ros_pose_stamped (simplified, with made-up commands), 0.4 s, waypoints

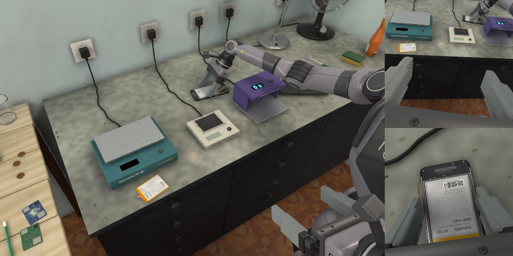R 493 -649 26, 52 20 -83, 36 -93 1, 71. L 361 79 337, 35 -82 -45, -93 -38 -3, 94. Camera 552 320 777, 0 -70 -72, -100 0 0
right_pose: {position: {x: 0.4932, y: -0.6487, z: 0.0256}, orientation: {x: -0.940, y: -0.178, z: -0.285, w: 0.050}}
right_gripper: {position: 0.0712}
left_pose: {position: {x: 0.3609, y: 0.0790, z: 0.3368}, orientation: {x: 0.702, y: -0.481, z: 0.441, w: 0.283}}
left_gripper: {position: 0.0940}

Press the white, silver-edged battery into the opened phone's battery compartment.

right_pose: {position: {x: 0.4930, y: -0.6489, z: 0.0319}, orientation: {x: -0.941, y: -0.179, z: -0.285, w: 0.048}}
right_gripper: {position: 0.0311}
left_pose: {position: {x: 0.3608, y: 0.0789, z: 0.3363}, orientation: {x: 0.702, y: -0.481, z: 0.441, w: 0.283}}
